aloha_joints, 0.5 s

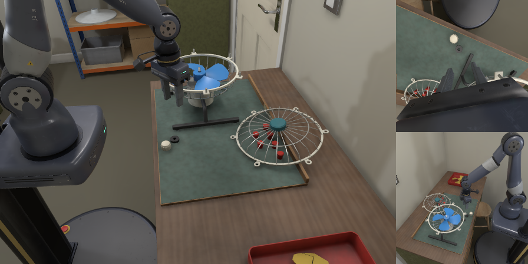R joints -19 25 108 1 47 -27, 395 117 979, 1 1 -100, -71 70 0, 44. Torso joints 553. Base. Camera 474 -633 1465, -1 77 -64, 100 -2 -4
[-0.329, 0.431, 1.880, 0.009, 0.823, -0.468, 0.40, 0.553, 0.000, 0.000, 0.000]

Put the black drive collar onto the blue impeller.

[-0.288, 0.644, 1.964, 0.008, 0.535, -0.639, 0.40, 0.553, 0.000, 0.000, 0.000]
